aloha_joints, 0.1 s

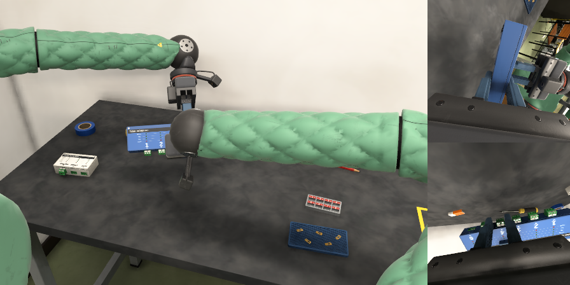R joints 117 39 -104 128 64 -62 76, 693 -9 117, 65 29 -71, -41 91 0, 24. L joints 117 25 -115 83 -21 93 -17, 746 14 144, -64 -29 -71, -64 -29 71, 28. Torso joints 451. Camera 14 -279 627, 80 25 -55, 29 -96 -1
[2.036, 0.431, -2.012, 1.446, -0.371, 1.632, -0.301, 0.25, 2.046, 0.686, -1.823, 2.239, 1.115, -1.084, 1.324, 0.22, 0.451]

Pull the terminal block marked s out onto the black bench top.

[2.036, 0.430, -2.012, 1.445, -0.370, 1.634, -0.299, 0.00, 2.028, 0.675, -1.826, 2.219, 1.099, -1.077, 1.321, 0.22, 0.451]
